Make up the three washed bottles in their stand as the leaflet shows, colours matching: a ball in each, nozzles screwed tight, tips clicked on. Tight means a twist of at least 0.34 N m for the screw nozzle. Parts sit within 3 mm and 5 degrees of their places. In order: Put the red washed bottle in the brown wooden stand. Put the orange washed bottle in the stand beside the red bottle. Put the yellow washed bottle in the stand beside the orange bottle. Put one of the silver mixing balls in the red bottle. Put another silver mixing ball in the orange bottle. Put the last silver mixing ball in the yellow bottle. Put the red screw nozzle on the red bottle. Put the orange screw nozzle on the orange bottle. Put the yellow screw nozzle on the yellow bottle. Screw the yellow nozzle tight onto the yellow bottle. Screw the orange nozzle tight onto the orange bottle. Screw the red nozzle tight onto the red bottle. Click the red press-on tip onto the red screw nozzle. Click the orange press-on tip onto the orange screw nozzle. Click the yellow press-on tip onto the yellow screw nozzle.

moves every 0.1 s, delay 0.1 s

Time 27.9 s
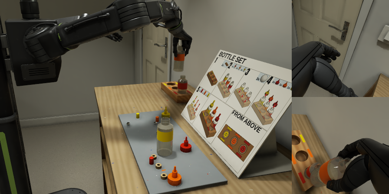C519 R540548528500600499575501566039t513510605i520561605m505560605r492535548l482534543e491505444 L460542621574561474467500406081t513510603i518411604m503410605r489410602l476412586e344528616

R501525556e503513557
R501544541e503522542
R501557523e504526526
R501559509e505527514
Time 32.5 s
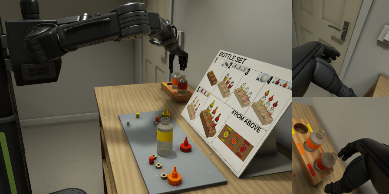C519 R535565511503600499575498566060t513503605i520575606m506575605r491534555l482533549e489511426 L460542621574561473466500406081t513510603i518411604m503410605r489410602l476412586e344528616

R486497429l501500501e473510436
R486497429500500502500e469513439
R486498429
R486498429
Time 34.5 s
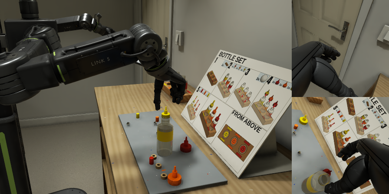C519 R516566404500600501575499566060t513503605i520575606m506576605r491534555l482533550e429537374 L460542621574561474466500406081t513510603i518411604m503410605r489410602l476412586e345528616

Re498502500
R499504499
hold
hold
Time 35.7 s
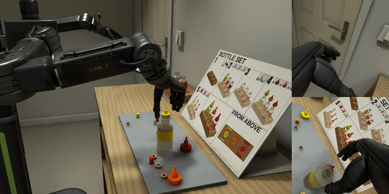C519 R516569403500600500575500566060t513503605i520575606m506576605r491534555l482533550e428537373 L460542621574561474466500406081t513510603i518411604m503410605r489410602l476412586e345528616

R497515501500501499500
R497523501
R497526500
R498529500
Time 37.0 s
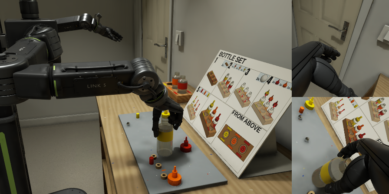C519 R515584404500600500575500566056t513504605i520573606m506573605r491534555l482533550e426538373 L460542621574561474466500406081t513510603i518411604m503410605r489410602l476412586e345528616

Rt500504500i500496500m500495500
Rt500504500i500496500m500495500
Rt500504500i500496500m500495500
Rt500504500i500496500m500495500
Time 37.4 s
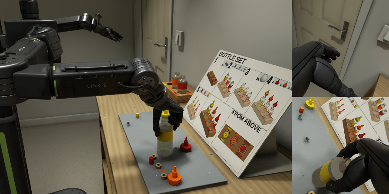C519 R515584404500600500575500566046t513509605i520568606m506567605r491534555l482533550e426538373 L460542621574561474466500406081t513510603i518411604m503410605r489410602l476412586e345528616

Rt500504500i500495500m500495500
Rt500499500i500495500m499500500
Ri500495500m500501500
Rt500502500i500499500m500499500
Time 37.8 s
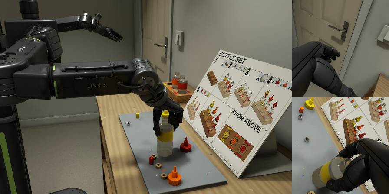C519 R515584404500600500575500566043t513509605i520563606m505565605r491534555l482533550e426538373 L460542621574561474466500406081t513510603i518411604m503410605r489410602l476412586e345528616

Rt500510499i500498499m500495499r500500499
Rt501518498i500495499m500492498r500500497l500500498
Rt501520497i499491499m500491498
R499498501t501518497i499491499
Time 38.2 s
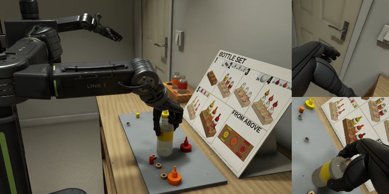C519 R515584404500600500575500566039t513512605i520564605m505564605r492534553l482533548e426538373 L460542621574561474466500406081t513510603i518411604m503410605r489410602l476412586e345528616

R500491508t501519496i499489498m500489497r500500498l501500498
R501483518i499490498r500500498
R504479535r500500498l501500498
R506480551
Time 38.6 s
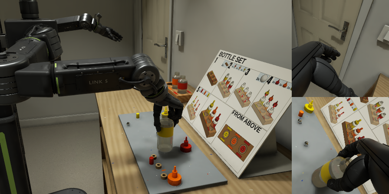C519 R516580409500600500576500566039t513512604i520563605m506564605r492534551l483533546e428537373 L460542621574561474466500406081t513510603i518411604m503410605r489410602l476412586e345528616

R508482562t501519497r500500498l500500498e531492505
R508484567e535494507
R508484568
R508484569r500501498l500501499
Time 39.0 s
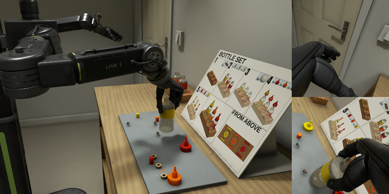C519 R519574430500600500576500566039t513511604i520563605m506563605r492533549l482533544e439534375 L460542621574561474466500406081t513510603i518411604m503410605r489410602l476412586e345528616

R507484569
R507484569
R508484568
R508484568
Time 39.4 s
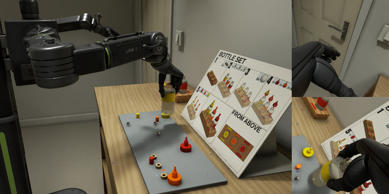C519 R522569453500600499576500566039t513511604i520563605m506563605r492534548l482534543e455530382 L460542621574561474466500406081t513510603i518411604m503410605r489410602l476412586e345528616

R508483569
R508483569
R508484569
R508484568e544482547
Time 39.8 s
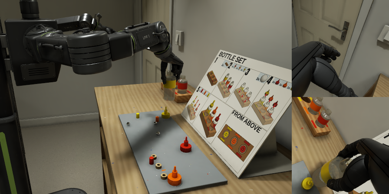C519 R525564476500600500575500566039t513511604i520563605m506563605r492534548l482534543e472525394 L460542621574561474466500406081t513510603i518411604m503410605r489410602l476412586e345528616

R507484568e541480552
R507483568
R508483568
R508484568
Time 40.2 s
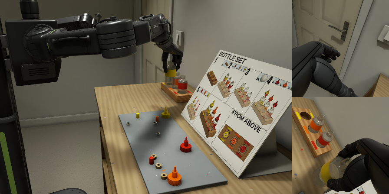C519 R528559499500600500575500566039t513511604i520563605m506563605r492534548l482534543e485519412 L460542621574561474466500406081t513510603i518411604m503410605r489410602l476412586e345528616

R508484567
R508484567
R508484567e515487566
R508484567e510487568
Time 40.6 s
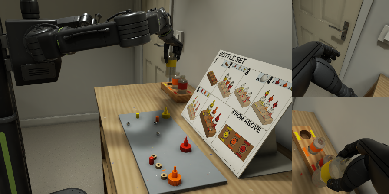C519 R530554521500600499575501566039t513511604i520563605m506563605r492534548l482534543e492515433 L460542621574561474467500406081t513510603i518411604m503410605r489410602l476412586e344528616

R509484568e505489571
R509485567t502520496r500501499l500501499e500493572
R509488567e495497574
R508495566e490502575
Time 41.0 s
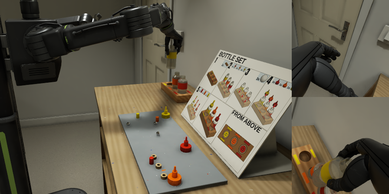C519 R533549544499600499575501566039t514512604i520563605m506563605r492535547l482535543e493512457 L460542621574561474467500406081t513510603i518411604m503410605r489410602l476412586e344528616

R508513558501500499500e488511567
R507533547
R505550529
R503558514
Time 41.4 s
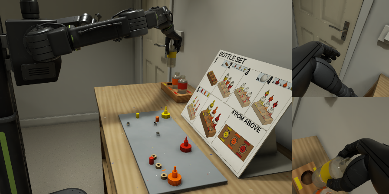C519 R535557562499600499575501566039t514512604i520563605m506563605r492535547l482535542e489517476 L460542621574561474466500406081t513510603i518411604m503410605r489410602l476412586e344528616

R502554503
R501544498
R500527498
hold
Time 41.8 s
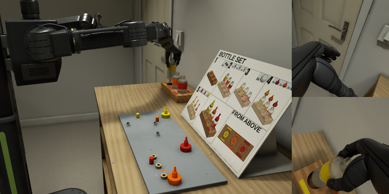C519 R536573563500600500575500566039t514512604i520563605m506563605r492535547l482535542e490525477 L460542621574561474466500406081t513510603i518411604m503410605r489410602l476412586e344528616

R500504498
hold
hold
hold
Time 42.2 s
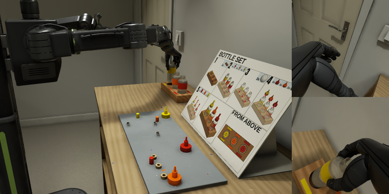C519 R536574563500600500575500566039t514512604i520563605m506563605r492535547l482535542e490526477 L460542621574561474466500406081t513510603i518411604m503410605r489410602l476412586e344528616

hold
hold
R499499497
hold
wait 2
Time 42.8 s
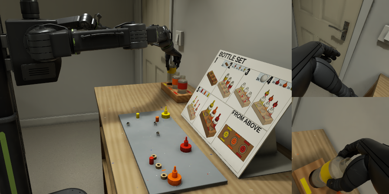C519 R536574563500600500575500566039t514512604i520563605m506563605r492535547l482535542e490526477 L460542621574561473466500406081t513510603i518411604m503410605r489410602l476412586e344528616

hold
R498502499
R498505499500500499500
R498507499
R499509499e499503503
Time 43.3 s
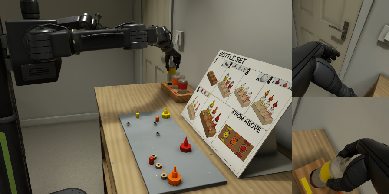C519 R536575563501600500575499566039t514512604i520563605m506563605r492535547l482535542e490526477 L460542621574561473466500406081t513510603i518411604m503410605r489410602l476412586e344528616

R499513499e498504501
R499517499
R499520498
R499520498
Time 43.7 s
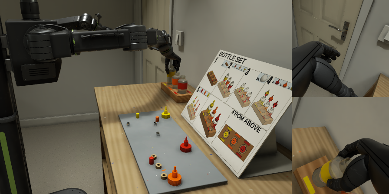C519 R536581563501600500575499566039t514512604i520563605m506563605r492535547l482535542e490528477 L460542621574561473466500406081t513510603i518411604m503410605r489410602l476412586e344529616

R499514498t500519497r499501500
hold
hold
hold
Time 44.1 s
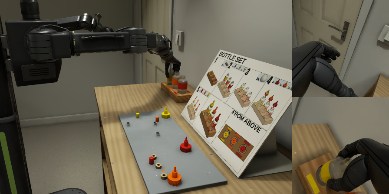C519 R536584563501600500575499566039t513511604i520563605m506563605r491536547l482535542e490530477 L460542621574561474466500406081t513510603i518411604m503410605r489410602l476412586e344529616

Rt500510499i499495499m500495499
Rt501500500i500500501m500500501
R500500499500499500500t500499500i500501500m500501500
R500498499t500499500i500502500m500502500
R499488499t500499500i500502500m500502500
R499476498t500498500i500503500m500503500
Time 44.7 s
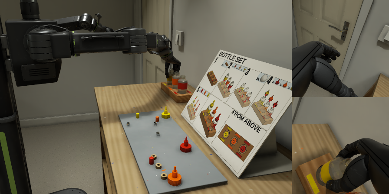C519 R536583563501600500575499566044t513509605i520565606m506565605r491536547l482535542e490530478 L460542621574561473466500406081t513510603i518411604m503410605r489410602l476412586e344529616

R499462498t500494500i500509500m500508500r500498502l500499503
R499455498t499496500r501497503
R499456498r500499505l501498505e498478501
R499464499r500500503l500500503
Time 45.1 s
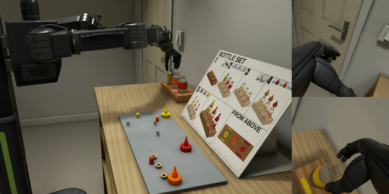C519 R536569563501600500575499566056t513504605i520574606m506573605r492534551l482533547e490524477 L460542621574561474466500406081t513510603i518411604m503410605r489410602l476412586e344529616

R500477499r500500502l500500502
Rr500500502l500500501
Rt500501500l500500501
R499498498r500500502l500500501
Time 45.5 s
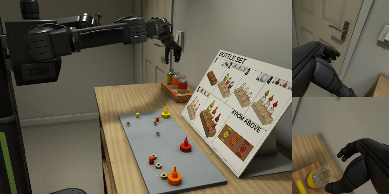C519 R536565563501600500575499566056t513505605i520574606m506573605r492534554l481534548e490521477 L460542621574561473466500406081t513510603i518411604m503410605r489410602l476412586e344528616

Rr500500502
hold
Rt500499500
Rt500496500i498505500m499490497
Rt500491500i496510500m498471483l501500501
Rt500487499i494513498m499467468
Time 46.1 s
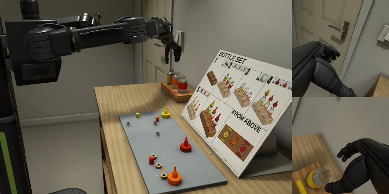C519 R536565563501600500575499566057t513503605i519577606m505567603r492534555l481534549e490520477 L460542621574561473466500406081t513510603i518411604m503410605r489410602l476412586e344528616

Rt500489499i495510498m501477466
Rt500493499m501491478l500499500
hold
Rm500499495l500499501
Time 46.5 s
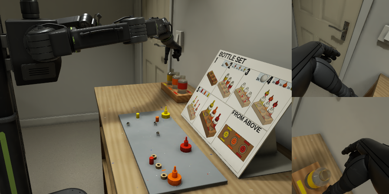C519 R536565563501600500575499566061t512490603i513589604m505537567r492534555l482533550e490520477 L460542621574561473466500406081t513510603i518411604m503410605r489410602l476412586e344528616

Rm500500496
R498500492t500505501i499495501
R495502480501502500500t500511501i499489501
R491504464501504500500t500515501i500489501
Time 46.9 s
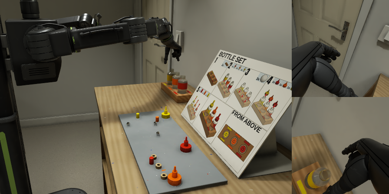C519 R536565562501600500575499566056t513492604i513586605m505537563r492534555l482533550e491520474 L460542621574561473466500406081t513510603i518411604m503410605r489410602l476412586e344528616

R488506449500505500500t500513500i500488500
R486508439500506500500t500512500i500487500e510495439
R485508435500506501500t500513500i500487500e506495437
R484509433500506501500t500513500i500487500
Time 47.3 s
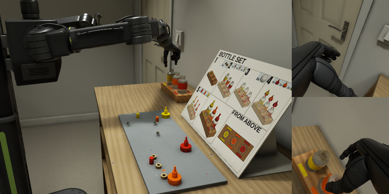C519 R532567546502600501579498562031t513509604i513569605m505537563r492534555l482533550e494519455 L460542621574561473466500406081t513510603i518411604m503410605r489410602l476412586e344528616

R484509433499506501500t500501500i500499500
R484509433499507501500t500505499i500494499m500500499r500500499l500500499
R484509433499507502500t500501500i500496500m501500500r500500501
R484509432500507502500t500503500i500496500
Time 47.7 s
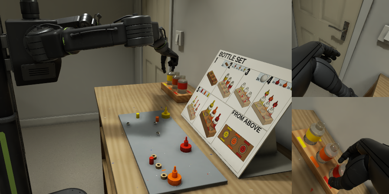C519 R527571522502600501584498555018t513518604i513560605m505536562r492534555l482533550e493519434 L460542621574561473466500406081t513510603i518411604m503410605r489410602l476412586e344528616

R484509432499507501500i500500501r500500501e482505441
R484510432499507501500t500507499i501494499m499500499r500500499e478506443
R484510433499506501500t500501500i500499500m499500500r500500499e473507442
R484509434500506501500t500504499i500495499e469509445
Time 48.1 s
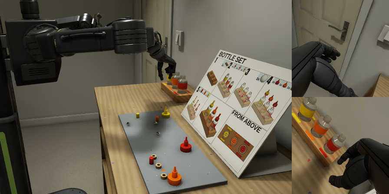C519 R522574500501600501588499548012t513522604i513556605m505536562r492534555l482533550e486522414 L460542621574561473466500406081t513510603i518411604m503410605r489410602l476412586e344528616

R484509433500507501500t500499500i500502500l500500501
R484509433499507501500i500501500
R484510433499507501500
R484510433499507501500
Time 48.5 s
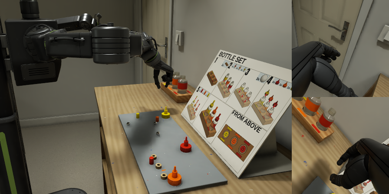C519 R517577481501600501591499542013t513522604i513557605m505536562r492534555l482532550e473526396 L460542621574561473466500406081t513510603i518411604m503410605r489410602l476412586e344528616

R484510433499507501500
R484512436499506501500
R486516442499506501500
R489522454
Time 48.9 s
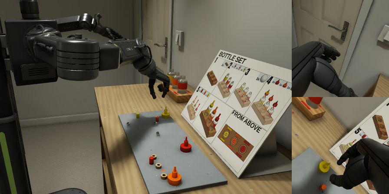C519 R512580460500600501593499535013t513521604i513557605m505536562r492534555l482533550e455531382 L460542621574561473466500406081t513510603i518411604m503410605r489410602l476412586e345528616

R493526472
R496524487
R498515495500501500500
hold
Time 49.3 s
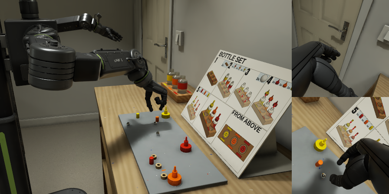C519 R510588451500600500594500533013t513521604i513557605m505536562r492534555l482533550e449532379 L460542621574561474466500406081t513510603i518411604m503410605r489410602l476412586e345528616

R499501499
hold
hold
hold
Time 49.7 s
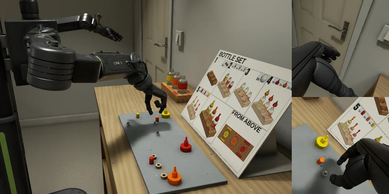C519 R510589450500600500595500532013t513521604i513557605m505536562r492534555l482533550e449532379 L460542621574561474466500406081t513510603i518411604m503410605r489410602l476412586e345528616

hold
hold
R499500501
hold
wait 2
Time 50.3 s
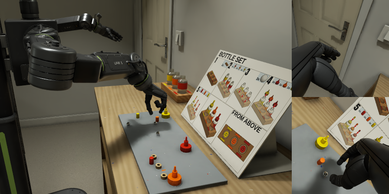C519 R510589451500600500595500532013t513521604i513557605m505536562r492534555l482533550e449532379 L460542621574561474466500406081t513510603i518411604m503410605r489410602l476412586e345528616

hold
R499513500
R499527500
R499532500
R499526500
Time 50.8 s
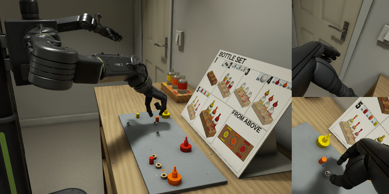C519 R510596451500600500595500532013t513521604i513557605m505536562r492534555l482533550e451532380 L460542621574561474466500406081t513510603i518411604m503410605r489410602l476412586e345528616

R499516500
hold
hold
hold
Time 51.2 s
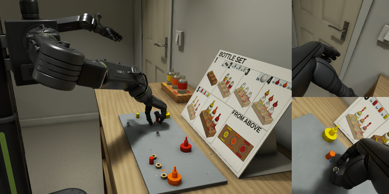C519 R510600451500600500595500532013t513521604i513557605m505536562r492534555l482533550e452532381 L460542621574561474466500406081t513510603i518411604m503410605r489410602l476412586e345528616

hold
Rt500504500i500497500
hold
Ri500497500
Rt500503500i500496500
